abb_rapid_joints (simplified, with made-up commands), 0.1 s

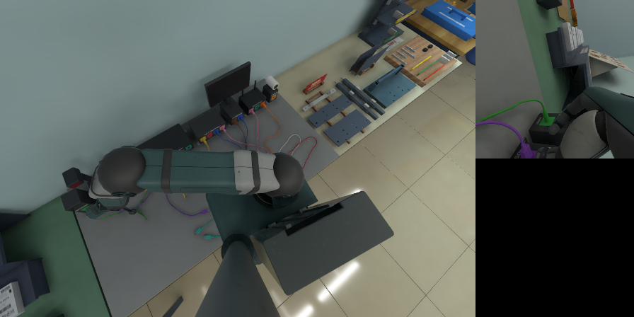R joints -69 67 84 -24 -47, 326 642 94, 55 20 -81, -26 96 6, 13, tips 15 27 125, 15 66 125, 6 43 74. Torso joints 778. Base. Head -24 69. Camera -9 150 903, 33 -15 -93, -41 -91 0
MoveAbsJ [-68.7,67.3,84.1,-24.0,-47.5], v10, fine, tool0;
g_MoveTo 12.7;
Set_thumb [15.5,27.2,124.7];
Set_index [15.1,66.4,125.5];
Set_middle [6.2,43.4,73.5];
Set_torso [777.7];
Set_base [0.0,0.0,0.0];
Set_head [-24.4,68.7];

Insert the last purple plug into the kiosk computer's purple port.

MoveAbsJ [-68.8,66.9,84.6,-24.0,-47.7], v40, fine, tool0;
g_MoveTo 12.9;
Set_thumb [16.2,27.1,124.7];
Set_index [15.2,66.3,125.8];
Set_middle [6.0,43.6,73.9];
